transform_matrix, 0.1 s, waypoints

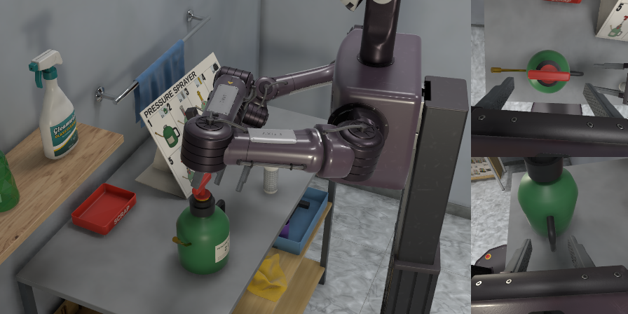R 405 -126 935, 20 72 -67, 96 -27 0, 56. L 429 17 1088, 30 -8 -95, -26 -96 0, 110. Base. Camera 77 1443 2220, 16 -79 -60, -98 -20 1
right matrix: 0.178 0.964 0.199 0.405 0.641 -0.267 0.719 -0.126 0.746 0.000 -0.665 0.935; gripper: 0.056
left matrix: 0.917 -0.264 0.299 0.429 -0.252 -0.964 -0.079 0.017 0.310 -0.003 -0.951 1.088; gripper: 0.110
base: 0.000 0.000 0.000

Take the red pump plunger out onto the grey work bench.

right matrix: 0.178 0.964 0.199 0.406 0.642 -0.267 0.719 -0.127 0.746 0.000 -0.666 0.934
left matrix: 0.914 -0.271 0.301 0.442 -0.257 -0.963 -0.085 0.016 0.313 0.000 -0.950 1.049
